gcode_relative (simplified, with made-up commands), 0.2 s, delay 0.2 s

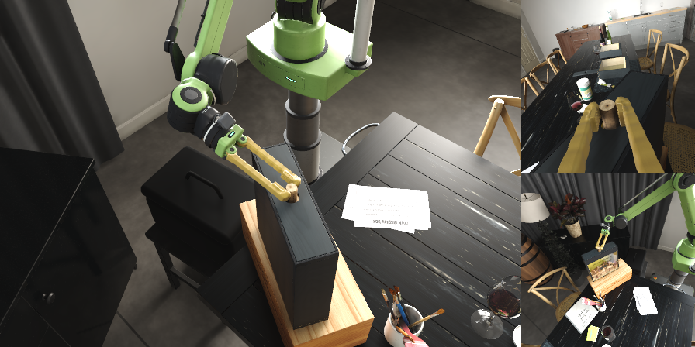R 704 531 474, -14 93 -34, 99 15 1, 21. Camera 1131 909 1186, -45 -47 -76, -69 72 -4

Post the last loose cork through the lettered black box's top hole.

G91 G1 X0.0 Y0.0 Z0.0 A0.0 B0.0 C0.0 S47.5
